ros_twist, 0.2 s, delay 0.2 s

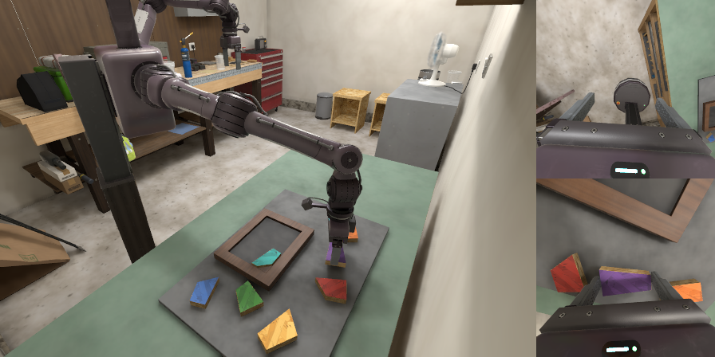R 354 -721 56, 0 0 -100, 68 74 0, 90. L 496 129 434, 0 0 -100, 0 -100 0, 110. Base. Camera -109 -1083 638, 47 71 -53, 83 -55 -1

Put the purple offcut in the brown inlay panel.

right_twist: {linear: {x: -0.087, y: 0.067, z: 0.026}, angular: {x: -0.01, y: 0.00, z: 1.10}}
right_gripper: {position: 0.081}
left_twist: {linear: {x: -0.001, y: 0.002, z: 0.000}, angular: {x: 0.00, y: 0.00, z: 0.00}}
left_gripper: {position: 0.110}
cmd_vel: {linear: {x: 0.000, y: 0.000}, angular: {z: 0.00}}
